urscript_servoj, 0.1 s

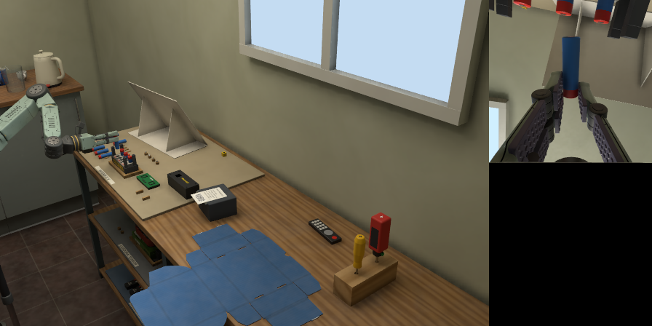R joints -14 112 93 139 -23 -104 60, 641 -328 166, 96 -27 -9, 25 95 -18, 17. Torso joints 562. Base. Camera -481 -1953 980, 69 56 -45, 62 -79 -3
servoj([-0.2446, 1.9538, 1.6230, 2.4223, -0.4004, -1.8176, 1.0390])
rq_move(219)
set_torso([0.562])
set_base([0.000, 0.000, 0.0000])

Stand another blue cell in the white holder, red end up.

servoj([-0.1636, 1.9455, 1.7359, 2.4008, -0.2757, -1.8569, 1.1296])
rq_move(234)
set_torso([0.563])
